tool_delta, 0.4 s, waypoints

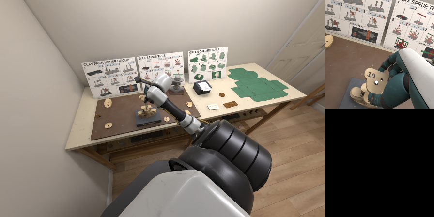R -109 466 480, -40 91 -6, -14 0 99, 30, tips 15 15 124, 15 75 125, 6 44 64, -10 41 57, -21 41 52. Base. Head -45 50. Camera 694, 0 77 64, 100 0 0

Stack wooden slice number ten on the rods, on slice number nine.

R498500508503499491485t501512498i501488498m500501499r500502499l500501499 E500500
